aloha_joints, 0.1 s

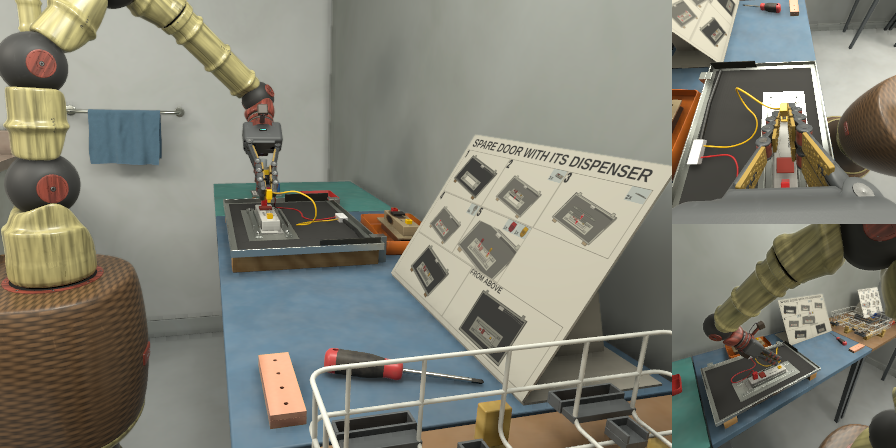R joints -34 2 29 97 -38 80 -44, 470 97 91, 6 -70 -71, -100 -9 0, 11. Torso joints 80. Camera 431 -1037 301, 17 95 -25, 99 -17 2
[-0.598, 0.026, 0.511, 1.697, -0.667, 1.397, -0.771, 0.08, 0.080]

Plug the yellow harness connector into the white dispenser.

[-0.597, 0.025, 0.513, 1.699, -0.669, 1.397, -0.766, 0.00, 0.080]
